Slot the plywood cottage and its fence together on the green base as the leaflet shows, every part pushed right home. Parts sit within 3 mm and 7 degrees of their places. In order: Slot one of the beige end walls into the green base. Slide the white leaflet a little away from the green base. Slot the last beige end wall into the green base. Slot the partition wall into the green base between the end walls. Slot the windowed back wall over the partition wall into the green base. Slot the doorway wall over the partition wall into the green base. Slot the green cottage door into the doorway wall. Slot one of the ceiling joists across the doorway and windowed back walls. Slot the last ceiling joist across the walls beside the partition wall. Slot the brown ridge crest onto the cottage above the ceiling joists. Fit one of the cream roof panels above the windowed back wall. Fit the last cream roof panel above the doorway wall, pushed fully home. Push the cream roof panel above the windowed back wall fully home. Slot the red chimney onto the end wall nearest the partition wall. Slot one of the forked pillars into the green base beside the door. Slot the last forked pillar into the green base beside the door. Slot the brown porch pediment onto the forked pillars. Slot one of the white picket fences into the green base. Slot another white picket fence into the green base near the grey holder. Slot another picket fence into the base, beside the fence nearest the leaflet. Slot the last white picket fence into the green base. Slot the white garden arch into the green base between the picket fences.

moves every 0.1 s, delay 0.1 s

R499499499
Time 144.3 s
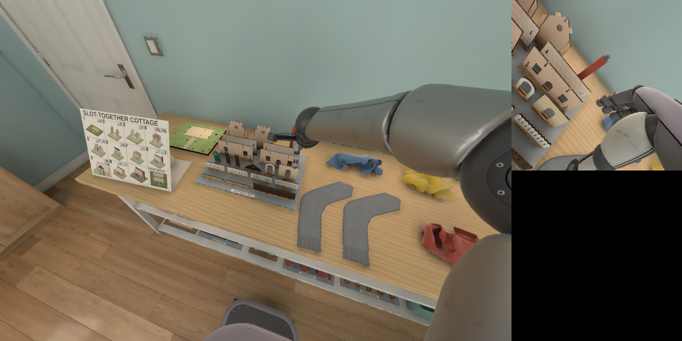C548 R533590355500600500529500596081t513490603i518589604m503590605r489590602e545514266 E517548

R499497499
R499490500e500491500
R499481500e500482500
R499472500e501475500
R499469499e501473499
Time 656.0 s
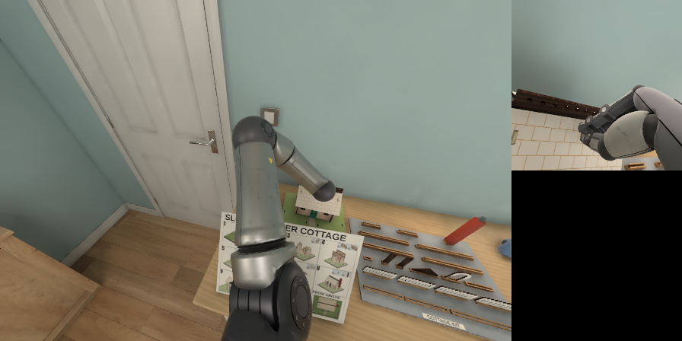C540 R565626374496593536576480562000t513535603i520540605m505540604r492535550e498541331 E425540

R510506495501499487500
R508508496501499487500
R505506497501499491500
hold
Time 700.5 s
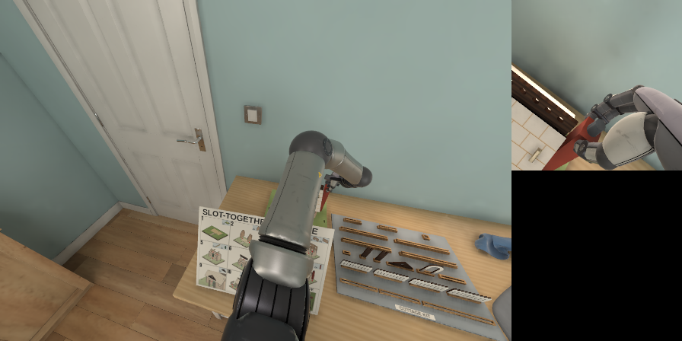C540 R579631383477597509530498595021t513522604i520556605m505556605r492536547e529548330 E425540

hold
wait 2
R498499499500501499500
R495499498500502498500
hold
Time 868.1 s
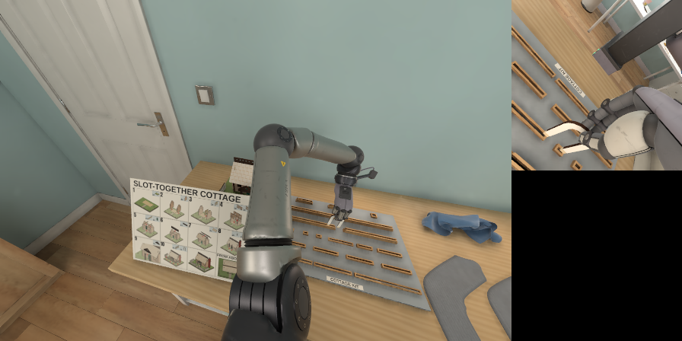C540 R570618338502600506473506404000t513533604i519545605m505545605r492536547e509546334 E425540

B569500500
B569500500
B569500500
B567500500
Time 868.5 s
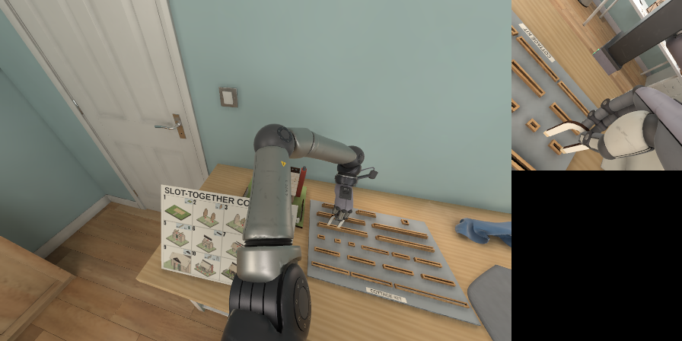C540 R571618338502600506473506404000t513533604i519545605m505545605r492536547e509546333 E425540

B564500500
B560500500
B554500500
B548500500
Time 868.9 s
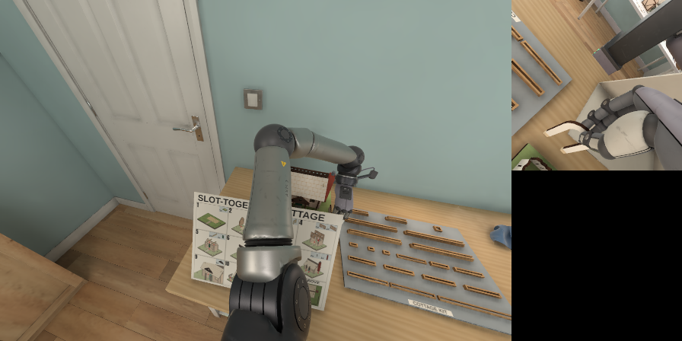C540 R571618338502600506473506404000t513533604i519545605m505545605r492536547e510546333 E425540

B541500500
B533500500
B524500500
R501499498500500500500 B515500500
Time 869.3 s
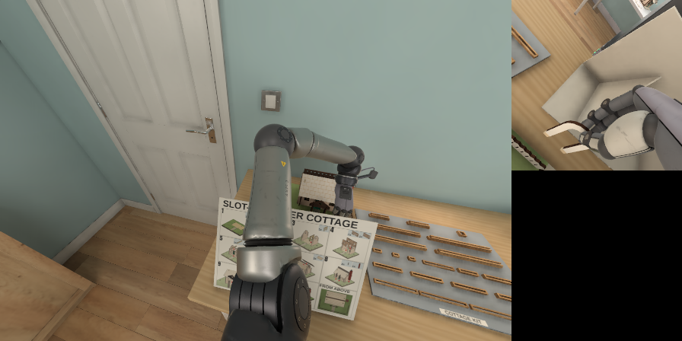C540 R571618338502600506473506404000t513533604i519545605m505545605r492536547e510546333 E425540

hold
hold
hold
Rt500512495i499494498
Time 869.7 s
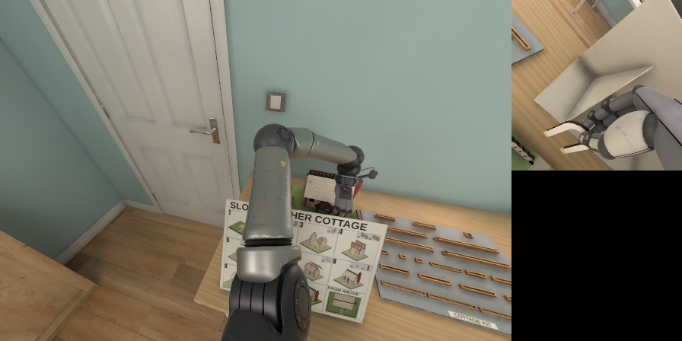C540 R571618338502600506473506404000t513533604i519545605m505545605r492536547e510546333 E425540

hold
hold
hold
hold
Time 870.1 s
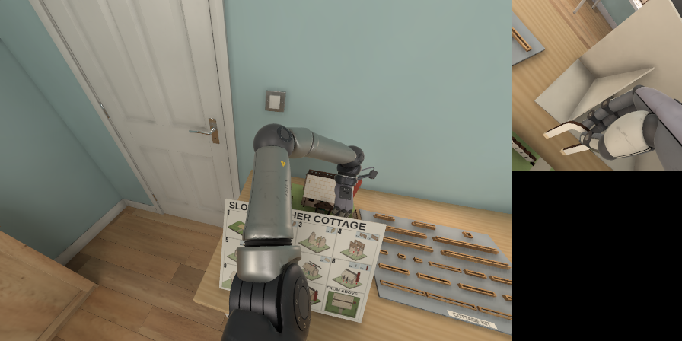C540 R571618338502600506473506404000t512533604i519546605m505545605r492536547e509546333 E425540

R497496504499500500500
R494493509498499500500
R491490515497499501500
R489491518496498501500
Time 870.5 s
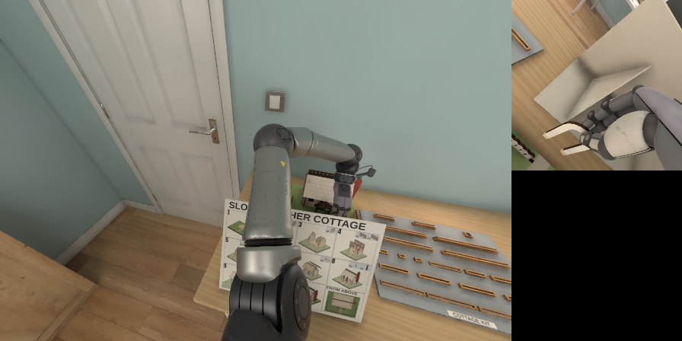C540 R570617340502600504473505404000t512533604i519545605m505545605r492536547e509546333 E425540

R489497518496499501500
R490505517496499501500
R493511512
R496512506
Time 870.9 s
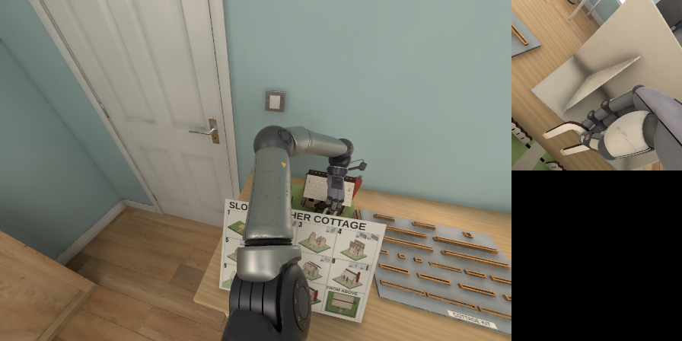C540 R566617346501600499475500403000t512533604i519545605m505545605r492536547e509547334 E425540

R498509501
hold
hold
hold
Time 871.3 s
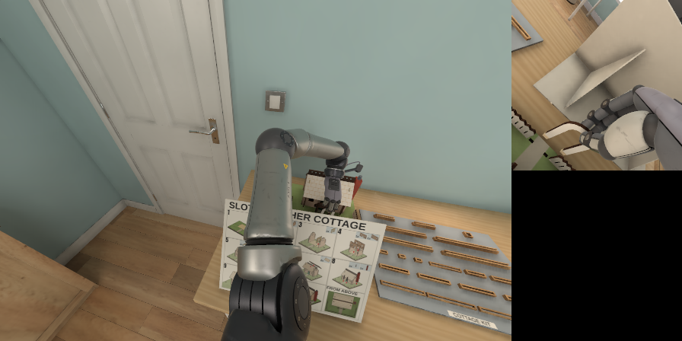C540 R566620347500600499475499403000t512533604i519545605m505545605r492536547e510549335 E425540

hold
R499504500498500500500
R499509501497501500500
R500515501497501500500
R500518500497501500500
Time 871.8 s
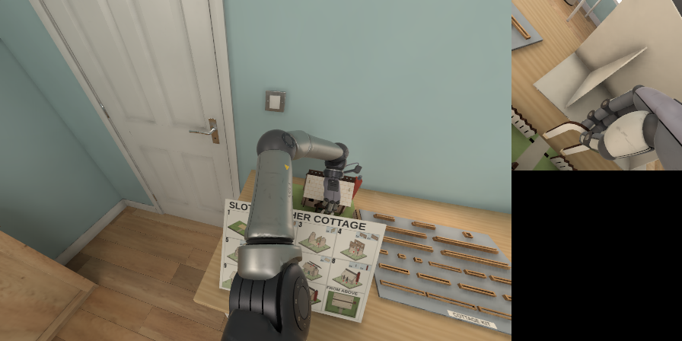C540 R566622347500600497474497403000t512533604i519545605m505545605r492536547e511550335 E425540

R500519500
R499518499
R499515499
R499512499
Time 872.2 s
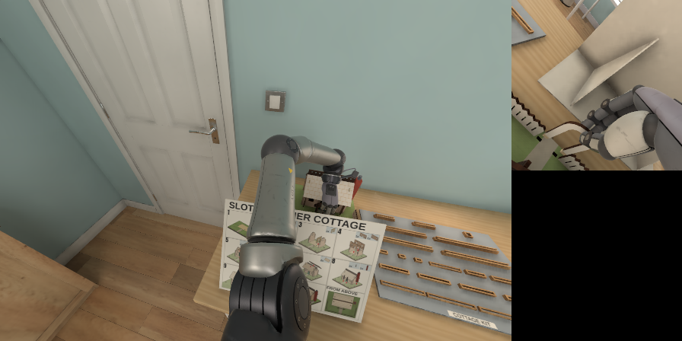C540 R566629347500600495474495404000t512533604i519545605m505545605r492536547e514554336 E425540

R499507499
hold
hold
hold
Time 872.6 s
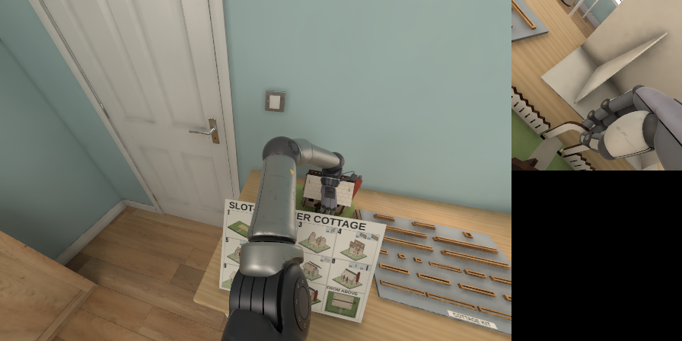C540 R566631347500600495474495404000t512533604i519545605m505545605r492536547e514555336 E425540

Rt502511496
R499500499501500500500
R498501499
R498503499
R499503499
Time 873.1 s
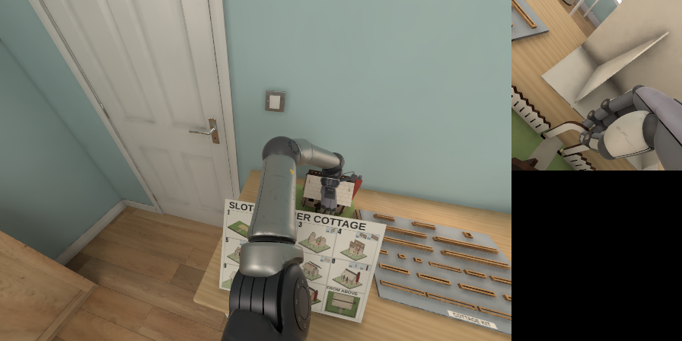C540 R566632347500600495474496404000t513533604i519546605m505545605r492536547e514555336 E425540

R499503499
R499503499
R499503499
R499503499
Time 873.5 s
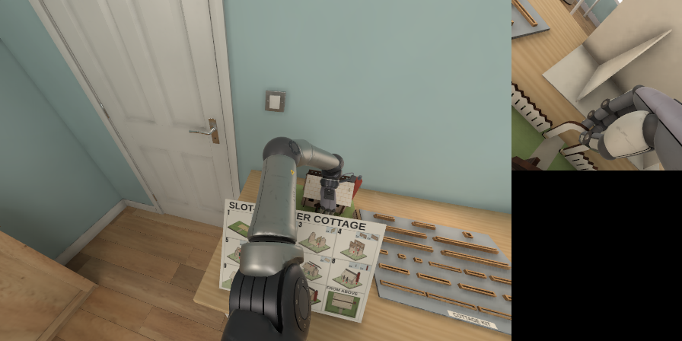C540 R566633347500600495474496404000t513533604i519546605m505545605r492536547e515556336 E425540

hold
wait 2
R499498499
R499496499
R499495499
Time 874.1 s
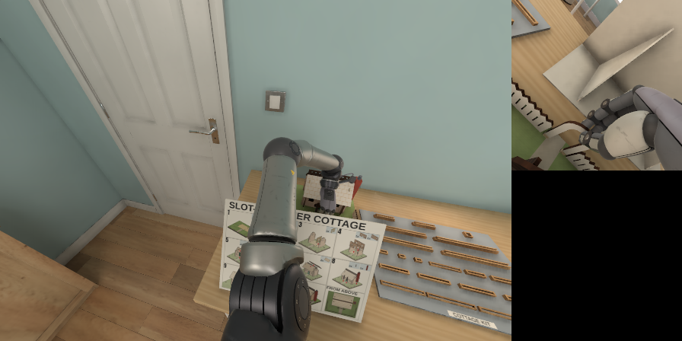C540 R566633347500600495474496404000t513533604i519546605m505545605r492536547e515556336 E425540

R499494499
hold
hold
hold
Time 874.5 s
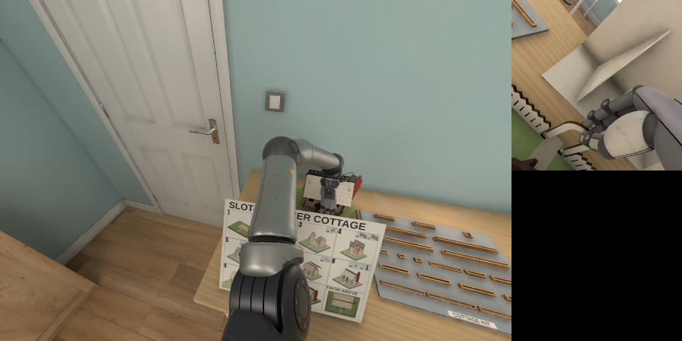C540 R566632347500600495474496404000t513533604i519546605m505545605r492536547e514555336 E425540

R499499500
hold
R499499500500499499500
R499500499
R499501499
R499502499
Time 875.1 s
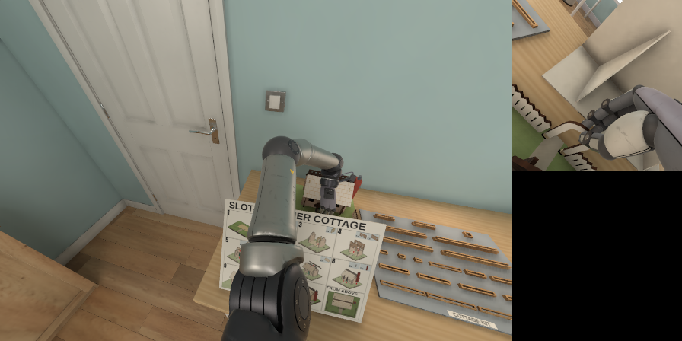C540 R566632347501600495474496403000t513533604i519546605m505545605r492536547e514555336 E425540

R499503499
R499503499
R499503499t500511496i499493498
hold
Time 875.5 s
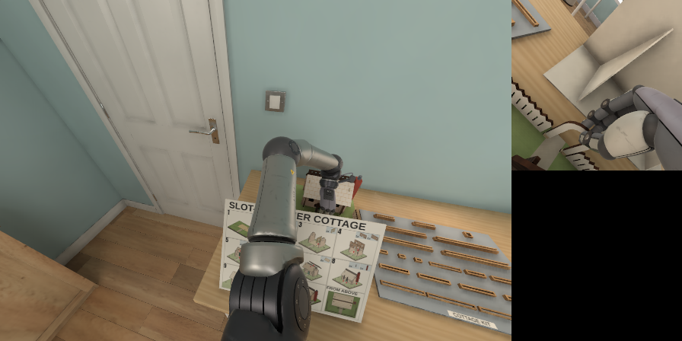C540 R566633347501600495475496403000t513533604i519546605m505545605r492536547e514556336 E425540

hold
R499499500
R499497500
R499495500
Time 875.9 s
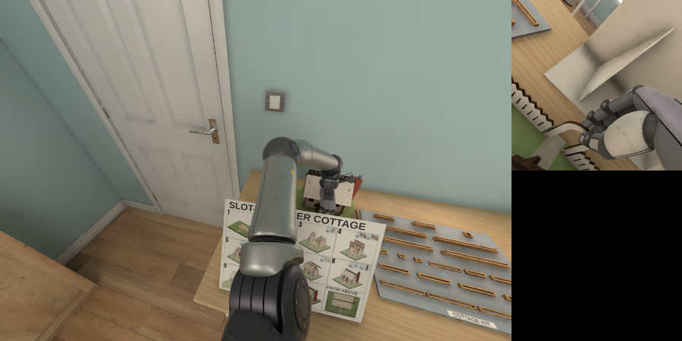C540 R566634347501600495475496403000t512533604i520545606m505545605r492536547e515556336 E425540

R499494499
R499494499
hold
hold
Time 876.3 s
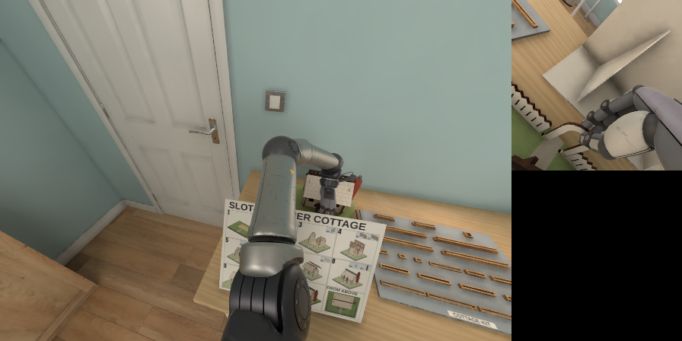C540 R566632347501600495474496403000t512533604i520545605m505545605r492536547e514555336 E425540

hold
hold
R499499499500501500500
R499500498499503500500
R499500498499504499500
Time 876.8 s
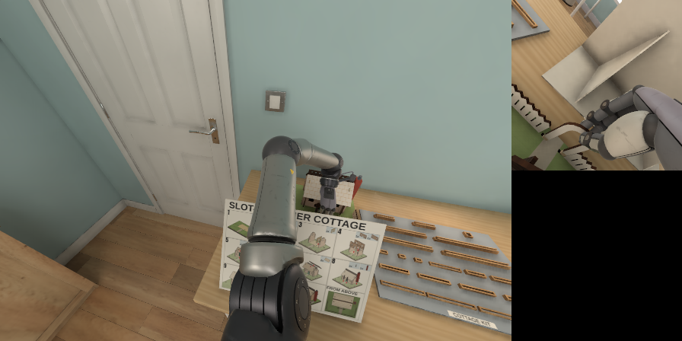C540 R566632347501600495474496404000t512533604i520545605m505545605r492536547e514555336 E425540

R499500498499504499500
R499501499499503499500
R499502499
R499503499
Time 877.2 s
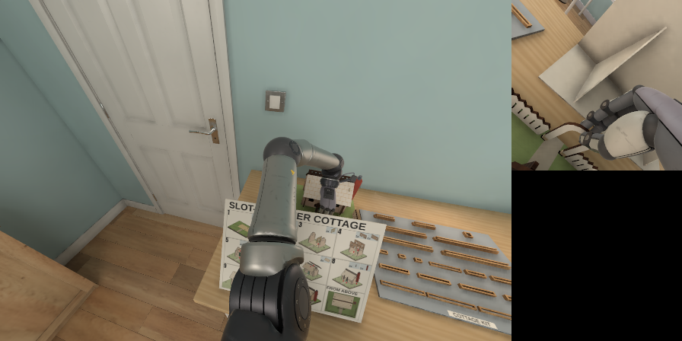C540 R566632347501600494470494405000t512533604i520545605m505545605r492536547e515556336 E425540

R499503499
R499503499
R499502500
hold
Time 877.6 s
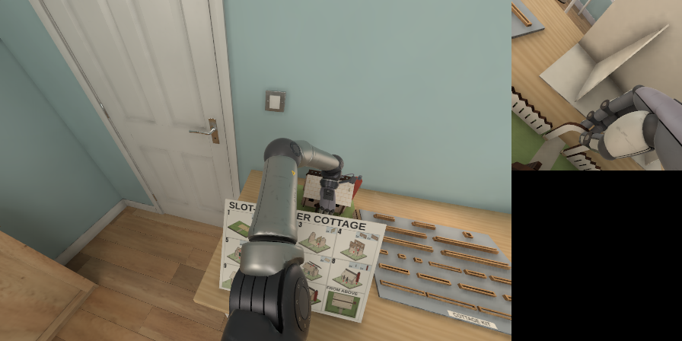C540 R566634347501600494470494405000t512533604i520545605m505545605r492536547e515557336 E425540

hold
R499501499
Rt502512496i499493497m500495498
hold
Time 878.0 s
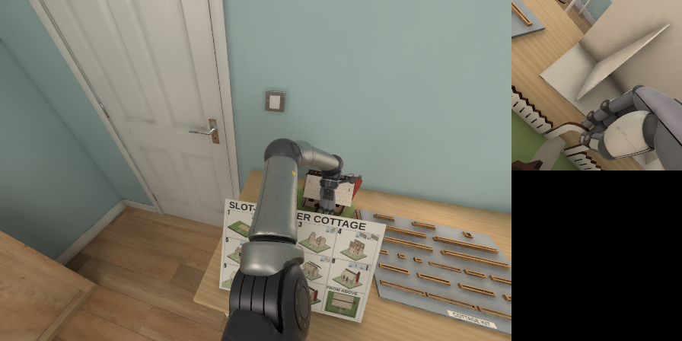C540 R566634347501600494470494405000t512533604i520545605m505545604r492536547e516557336 E425540

hold
R499500500t501506498i499497499m500498499
R499499500t499500500i499500500m499500500
Rt500499500i500502500m500502500
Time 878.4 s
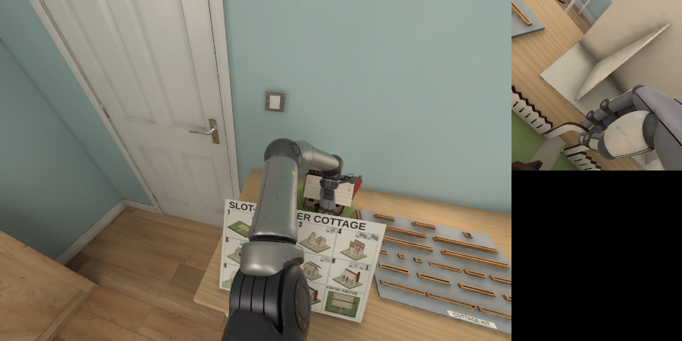C540 R566634347501600494470494405000t512532604i520545605m505545605r492536547e516557336 E425540

R499499499t500497500i500503500m500503500
R499496499t500497500i500504500m500504500
R499493499t500494500i500507500m500505500r500499502
R500490500t500496500m500504500r500499504e495500500
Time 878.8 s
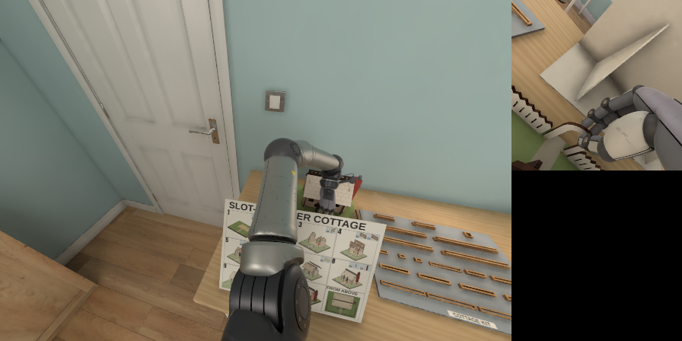C540 R565633347501600494470494405007t512529604i520548605m505549605r492536547e515557336 E425540

R500489500m500503500r500498506
R500492500r500499505
R499495499r500499505
Rr500500503
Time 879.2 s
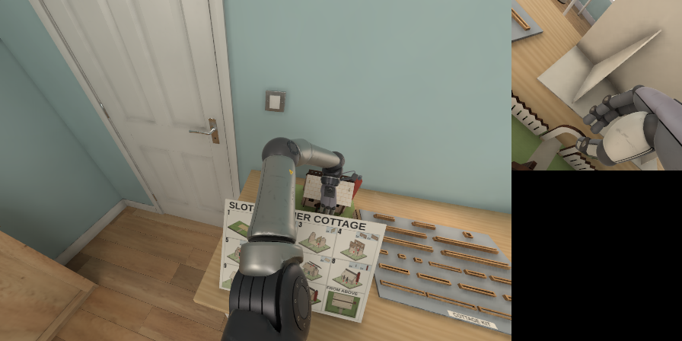C540 R566630347501600494470494405014t512526604i520553605m505552605r492534553e514556336 E425540

hold
hold
Rt500505500i500495500m500496500
hold
Ri500495500m500496500
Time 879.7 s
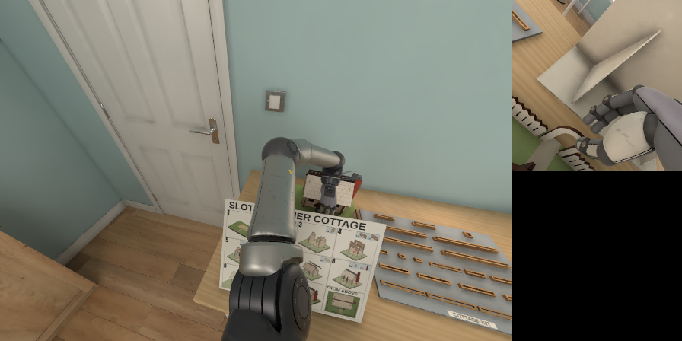C540 R566630347501600494470494405013t512527604i520553605m505552605r492534555e514556336 E425540

Rt500504500i500494500m500496500
Rt500504500i500495500m500496500
Rt500504500i500494500m500496500
Rt500504500m500496500
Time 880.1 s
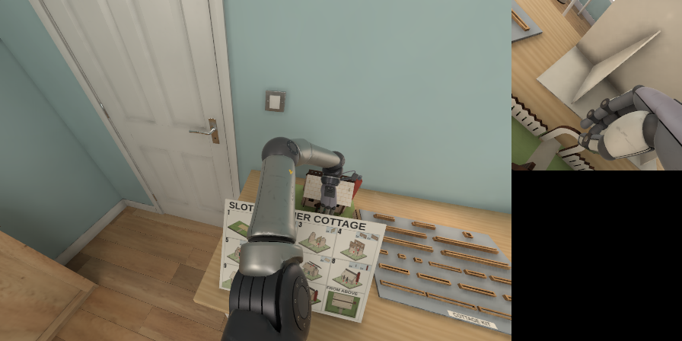C540 R566630347501600494470494405002t512532604i520546606m505547605r492534555e514556336 E425540

Rt500502499i499498499m500499500
Rt501508497i498495498m500496498r500500499
Rt502515494i497492497m500493497r500500497
Rt502516494i498493497m500493497
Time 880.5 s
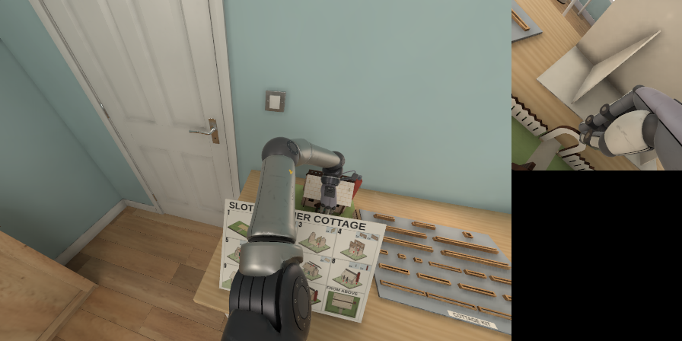C540 R566630347501600494470494405000t512535604i519541605m505544605r492534555e514556336 E425540

Rt502507498i500498499m500498499
Rt501503500i500499500m499499500r500500498
Rt501503499r500500498
Rt501503499r500501498
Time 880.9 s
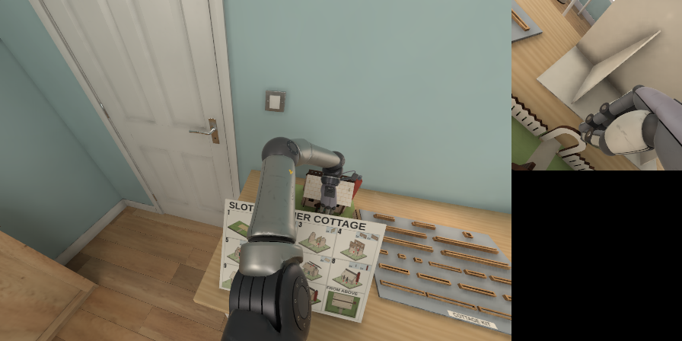C540 R566630347501600494470494405000t512536604i520542605m505543605r492534552e514556336 E425540

Rt501504499m500498499
R499500500
R499501500
R499502500r500500501
R499503499t501503499i500498499
R499503499
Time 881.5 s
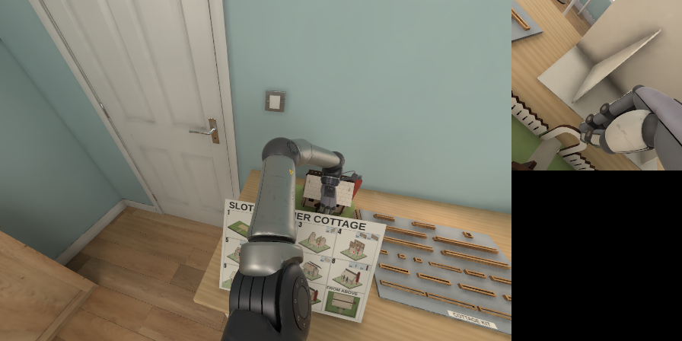C540 R566631347501600494470494405000t512536604i520542606m505543605r492535550e514556336 E425540

R499503499r500500501
R499503499t501507498i499496499m500497499
R499505500t502515494i498493497m500494497
R500507500t503520491i497490496m499492496r500501498
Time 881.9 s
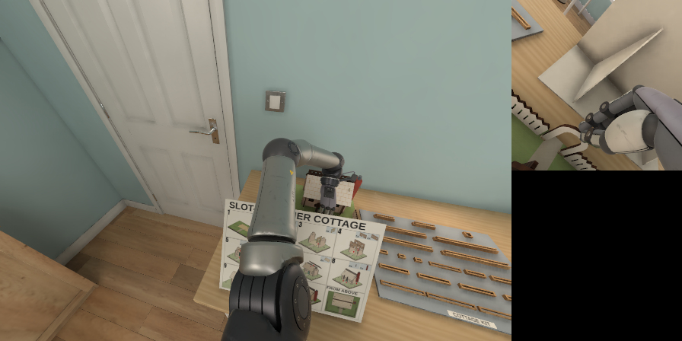C540 R566631347501600494470494405000t512536604i520542605m505542604r492535551e515557337 E425540

R500508500t502516493i497492497m499493497r500500498
R500507500t502517492i497491496m499493496
R499507500t502516492i496490495r500500498
R499507500
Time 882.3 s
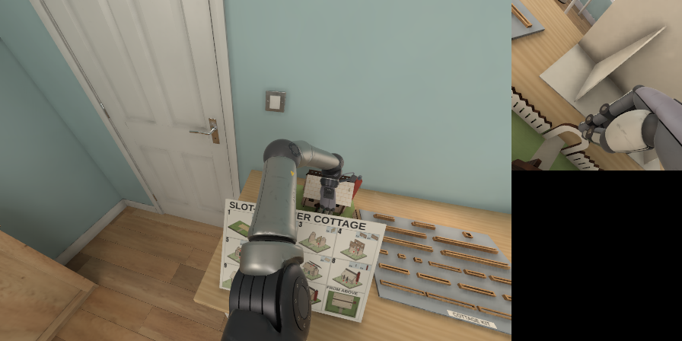C540 R566633348502600494470494405000t513539603i520541605m505541604r492535550e515558337 E425540

R500507499t502514493i497491496m500494497
R500508499t502512495i499493497m500495498r500501499
R499509500i499492497
R500500500t501513494i497491497
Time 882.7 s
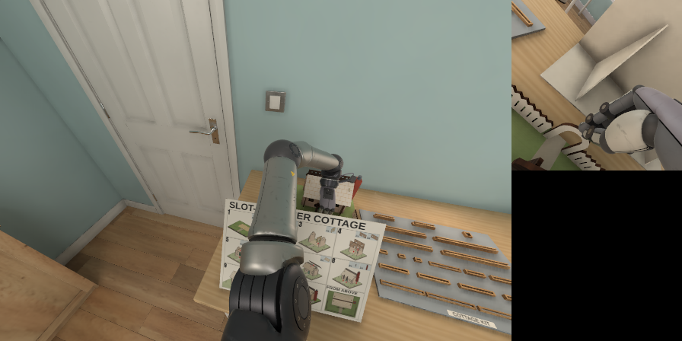C540 R566633348502600494470494405000t513540603i520541605m506541603r492535548e516558337 E425540

Rt502514493m499494497
R500500499t501510496i497494498m499496499
Rt502516493i496492496m498493497
Rt500507498i498497499m499497500
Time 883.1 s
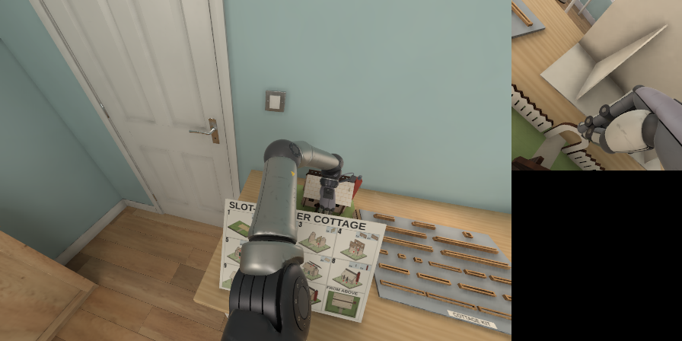C540 R566633348501600494470494405000t513540603i521539605m506541604r492536548e515558336 E425540

Rt501509496i498496498m500497498r500499501
Rt502510496i498494497m501496498
R500496498t501505498i498497499m500498499r500499502
R500489498t501510496i498494498m499496498
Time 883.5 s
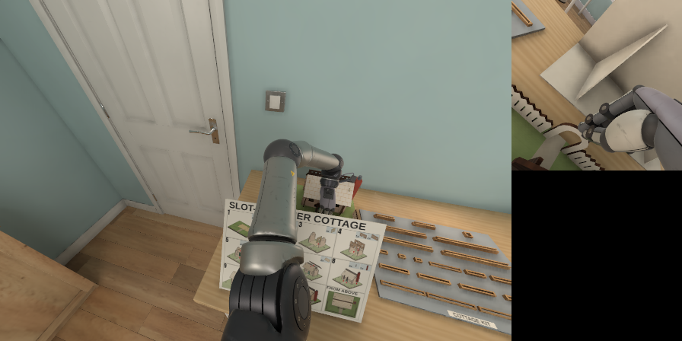C540 R566633348501600494470494405000t513540603i520541605m505541604r492535548e515557336 E425540

R498482499502503500500m499495498
R495476500503508500500t501509497i498494498m500496498
R491475500505514500500t501506497i498496498
R487477501505519500500t501504499i498498499m500498499
